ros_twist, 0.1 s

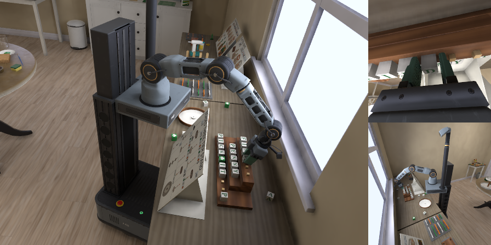R 578 -65 109, -33 -11 -94, 32 -95 0, 38. Base. Camera 568 -1042 959, -25 76 -60, 92 38 10

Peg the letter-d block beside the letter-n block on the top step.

twist: {linear: {x: 0.000, y: 0.000, z: 0.000}, angular: {x: 0.00, y: 0.00, z: 0.00}}
gripper: {position: 0.042}
cmd_vel: {linear: {x: 0.000, y: 0.000}, angular: {z: 0.00}}
